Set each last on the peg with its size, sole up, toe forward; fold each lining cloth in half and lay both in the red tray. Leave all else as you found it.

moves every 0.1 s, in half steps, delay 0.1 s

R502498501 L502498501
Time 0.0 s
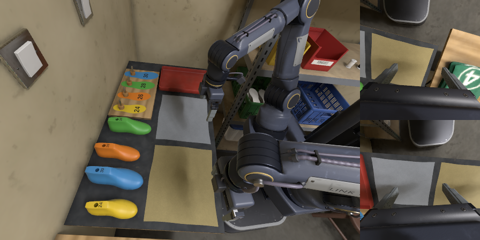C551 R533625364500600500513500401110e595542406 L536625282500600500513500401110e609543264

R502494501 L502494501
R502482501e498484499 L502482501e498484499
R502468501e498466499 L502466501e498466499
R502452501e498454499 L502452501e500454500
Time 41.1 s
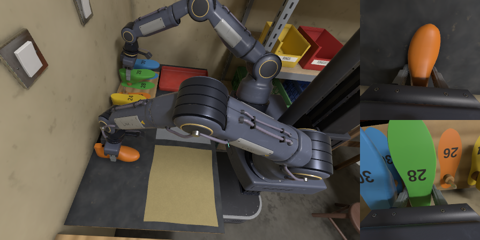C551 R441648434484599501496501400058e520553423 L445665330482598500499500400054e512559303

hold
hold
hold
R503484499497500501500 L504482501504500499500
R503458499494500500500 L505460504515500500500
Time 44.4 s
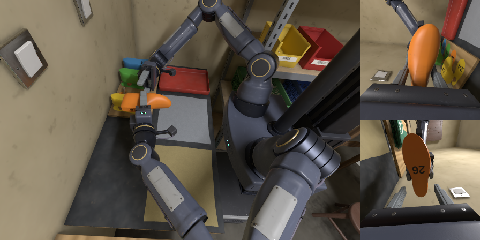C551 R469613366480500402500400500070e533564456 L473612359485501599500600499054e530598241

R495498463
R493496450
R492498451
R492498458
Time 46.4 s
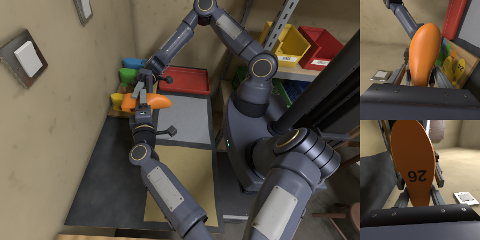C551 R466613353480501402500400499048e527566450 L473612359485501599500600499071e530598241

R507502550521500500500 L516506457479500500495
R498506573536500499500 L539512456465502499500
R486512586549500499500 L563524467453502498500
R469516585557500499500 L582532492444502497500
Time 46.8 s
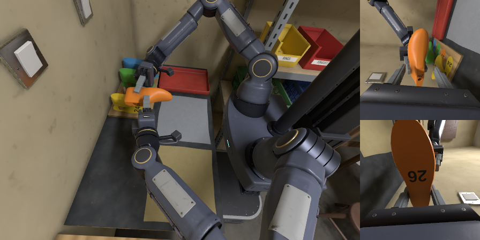C551 R466615364480520404500402480048e532558451 L478615351486519597500598481070e534586237

R460516575557500499500 L591536512444504497500
R454516574558502497500 L595536519442504497500
R454514574558502497500 L595534519444504497500
R456512574557500499500 L595532519446504498500
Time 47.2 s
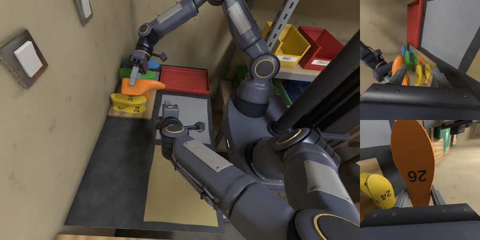C551 R457619381480557420498418442048e535545442 L497622353488556582502583444066e540554246

R456512572554500500500 L589530516449504496500e528384624
R459512569551502499500 L584528514451506495500e529408620
R461510565551502499500 L580526513453506496500e529428614
R461512563551500499500 L584524514451506495500e528444611
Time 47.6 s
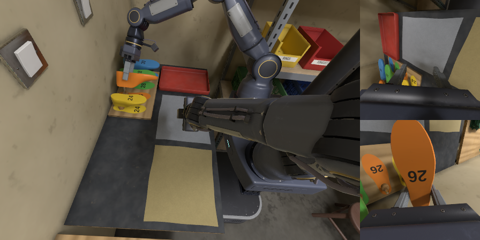C551 R449622396481583447497446416048e532541431 L515629356492581558501558418066e546529270

R463518564551500499500 L586524512449506495500e523458608
R467530559551500499500 L584530512449506495500e514472609
R475546545548500500500 L575542509449504495500e498490619
R487560527542500499500 L559552506451504495500
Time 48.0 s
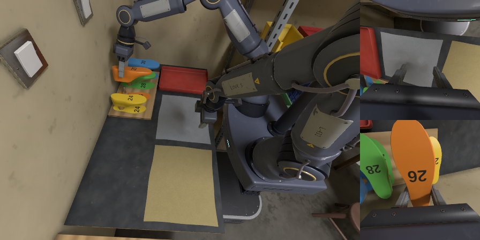C551 R441627409482596480497479402048e527543420 L532635359497597526498526403066e551519293

R495560515534500500500 L535556501461504496500
R498548506521500500500 L514546496475504499500
R500524500511500499500 L506524495488502498500
R503508497
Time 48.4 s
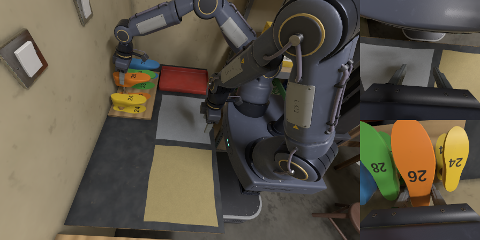C551 R440638412482598500497499400048e522547412 L538646359500600501496501400066e548522315

R503496497
L503500499
hold
hold
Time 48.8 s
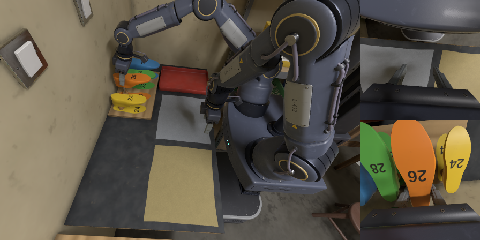C551 R440639412482598501497500400048e521547411 L538646359500600500496500400066e547522316

hold
L503500499
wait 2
R503504497
R504512495501498498500
R503516497
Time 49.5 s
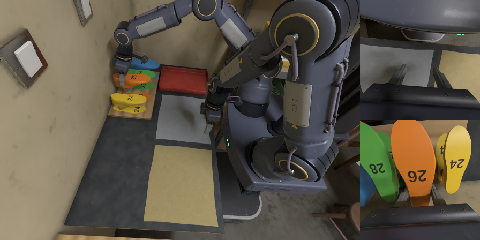C551 R440640412482598500497500400048e521547411 L538646359500600500496500400066e547522316

R503516499
R503520499
R503526497
R503528499
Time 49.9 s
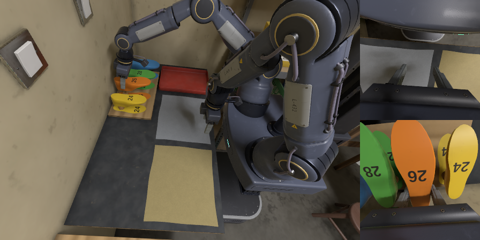C551 R440644412483599501498500400048e520550410 L538646359500600500496500400066e547522316

R503526499
R503514499
hold
hold
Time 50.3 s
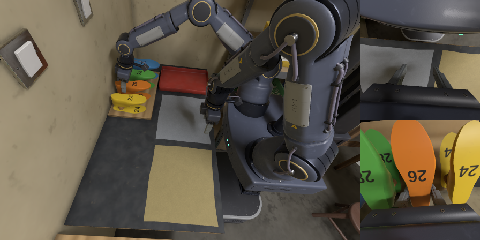C551 R440649412483599501498500400048e518552410 L538646359500600500496500400066e547522316

R503496499500500500519
hold
hold
hold
hold
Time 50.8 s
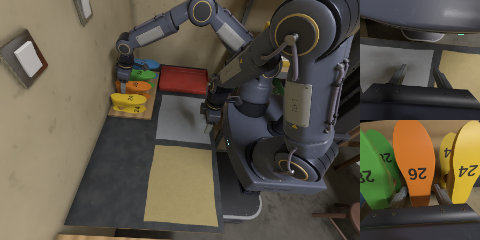C551 R440649412483599501498500400067e518552410 L538646359500600500496501400066e547522316

hold
R503494499 L502500501
R503472499 L503502505
R505446497 L503502511
R515422492501500498500 L501504517
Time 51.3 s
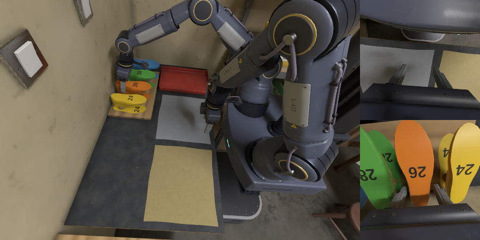C551 R440646412483599501498500400067e519551410 L538647360500600500496500400066e547523317

R532412485 L502506521
R560428471499500496500 L502508526
R586456460500500494500 L504510528
R599480453500502492500 L502510532
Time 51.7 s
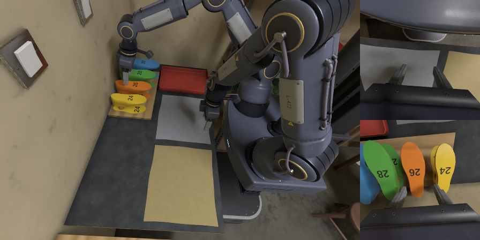C551 R449631407485599500498500400067e527540410 L538648365500600500496500400066e546524321

R599494451500502492500 L502510534
R599500451500500492500 L501512536
R602500450499500491500 L503512537
R601504452499500491500 L504510535
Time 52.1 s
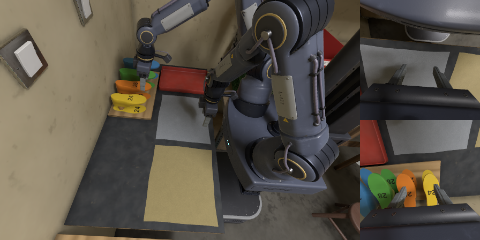C551 R469629397490600501497500400067e539529407 L538651372500600500496500400066e545527328

R599512451500500492500 L504510535
R589534457500500492500e522484477 L502510532
R577558461499502491500e500500473 L503510530
R552582474 L500508525500500500500
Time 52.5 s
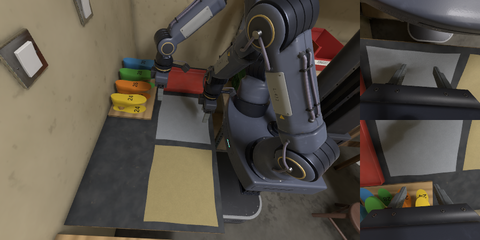C551 R488634388496600500497500400067e547523404 L539653379500600500496500400066e544530334

R529592486500500494500 L500506521
R514584494 L502504515
R504560499 L503504509
R503530499500500500500 L503502505
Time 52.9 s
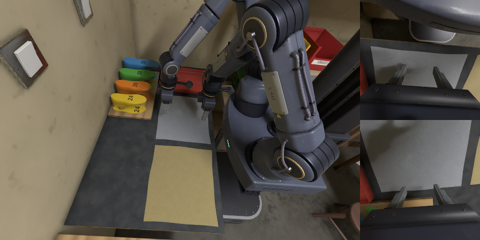C551 R494652385500600500497500400067e539528398 L538655383500600500496500400066e544532338

L502500501
R501498498
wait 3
R500500500
hold
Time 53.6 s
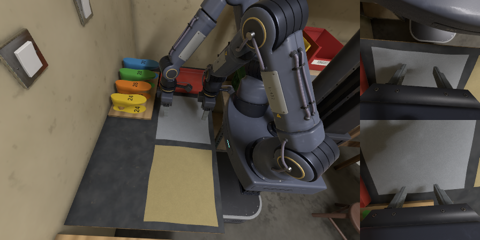C551 R494654385500600500497500400067e536531398 L539655384500600500496500400066e544533338

hold
hold
R501516498 L503516499
R501532498 L501532498499500502500
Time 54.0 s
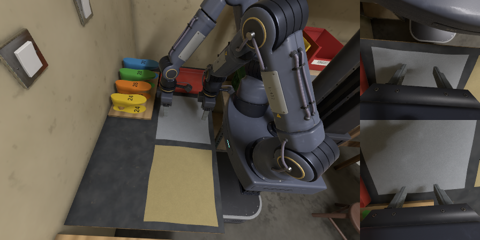C551 R494655386500600500497500400067e536531398 L539655384500600500496500400066e544533338

R501542498501502498500 L501540498
R503538499 L501538498
R503530499 L501530498500500500500
R503518499 L503518499
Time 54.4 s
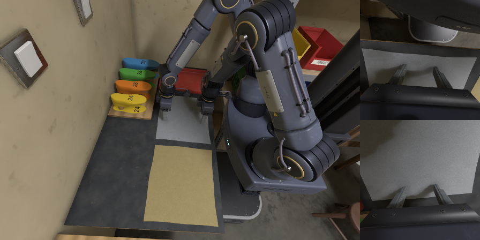C551 R493663385501600500496500400067e531536396 L538663383500600500496500400066e543537343

L503508499
R503502499
hold
hold
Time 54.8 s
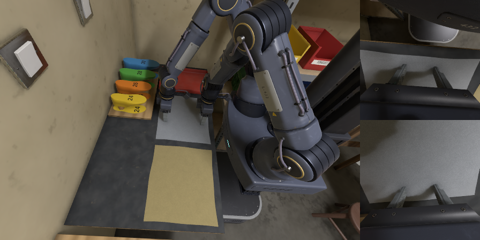C551 R494665385500600500496500400067e529537395 L539665383500600500496500400066e543538345

hold
R502500501 L500502500
R500502500
R501504498 L501504498
R501506498500500500497
R501506498500500500496
R501504498500500500490 L500506500500500500490
L500504500500500500490
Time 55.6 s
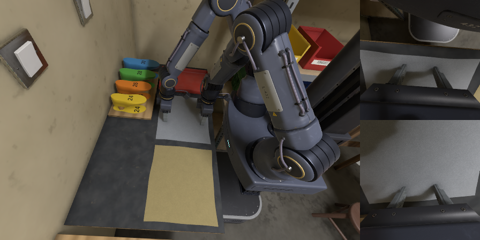C551 R494665385501600500496500400067e529538395 L539665384500600500496500400066e542538345

L500504500500500500490
R502504501500500500490
R502502501500500500490 L501504498500500500490
R502504501500500500490 L501504498500500500490
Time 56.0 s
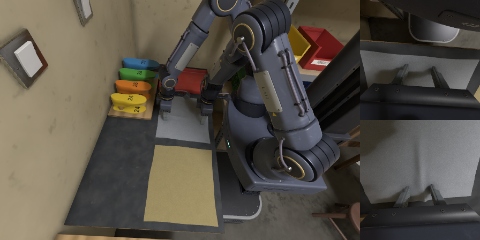C551 R493665385500600500496500400048e529538395 L538665384500600500496500400052e542539345

R502504501500500500490 L501504498499500502490
R502504501500500500490 L503504499499500502490
R502504501500500500490 L503504499500500500490
R503504499500500500490 L503504497498500499490
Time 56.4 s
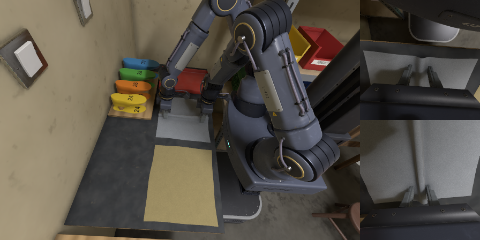C551 R493665385500600500496500400029e529538396 L538665384499600500496500400033e543538345

R503504499500500500490 L501504496498500499490
R504504499500500500490 L501506496500500500490
R504504499500500500490 L501506496500500500490
R503504499500500500494 L501504496498500499491
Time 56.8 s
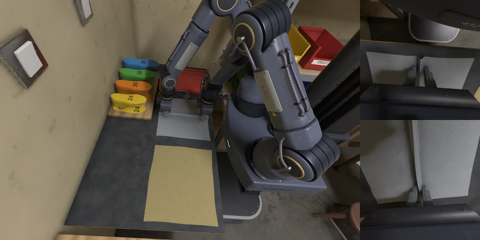C551 R493665385500600500496500400011e529538396 L538665384500600500496500400014e542538345

R503504499500500500495 L503504499498500499493
R502504501500500500495 L503504497500500500495
hold
L501506496
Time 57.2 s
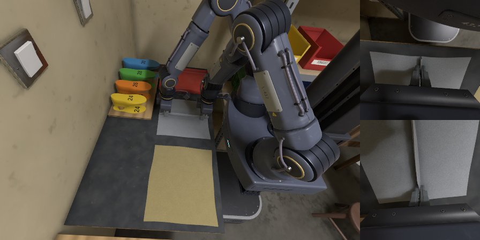C551 R493665385500600500496500400002e529538395 L538665384500600500496500400003e542539345

hold
hold
L503504497
hold
hold
L501506496
hold
hold
L503504497
hold
hold
L501506496
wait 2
L503504497
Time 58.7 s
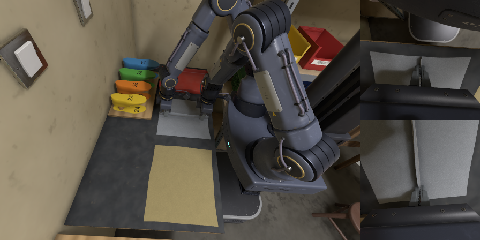C551 R493665385500600500496500400002e529538396 L538665384500600500496500400003e542539345

hold
hold
L501506496
hold
hold
hold
R503506499 L503504497
hold
R503504499
L501506496
hold
hold
L503504497
hold
hold
L501506496
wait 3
R502476501 L503478497
R502446501 L503448497
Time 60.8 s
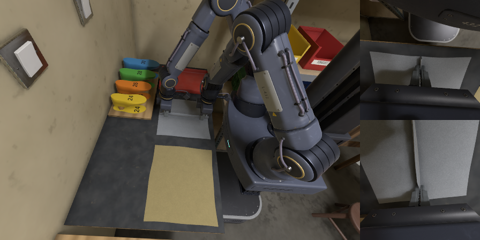C551 R493665385500600500496500400002e530537396 L538665384500600500495500400003e543538344

R503420499 L503420499
R503408499 L503408499
R501404503 L502404501
R501404511503500499500 L503406511
